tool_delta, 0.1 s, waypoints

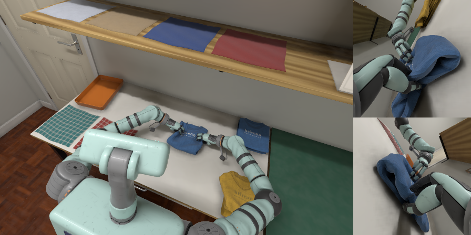R 175 823 581, -32 86 39, -83 -45 33, 19, tips 11 24 104, 18 56 105, 4 54 105. L 62 819 631, 43 90 8, -85 37 39, 1, tips 12 -29 105, 18 -43 106, 3 -43 106. Base. Camera 1641, 4 74 67, 100 -5 0

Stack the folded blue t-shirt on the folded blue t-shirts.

R501503504499500500493t502503501i500494500m500495500 L500501501500500499499t507459475i496529482m502516490 B501500500
